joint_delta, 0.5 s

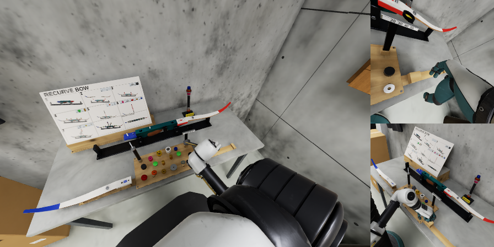R joints -19 12 125 -24 -92 59, 277 -367 117, -9 -5 -99, 51 -86 0, 51, tips 15 14 124, 24 80 125, 6 80 125, -10 40 66, -21 39 59. Torso joints 442. Base. Head -34 47. Camera 55 -52 756, 56 -38 -73, -57 -82 0

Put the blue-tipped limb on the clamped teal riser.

R498505500504501504500t500500500i500500500m500500500r500500500l500500499 B511599657
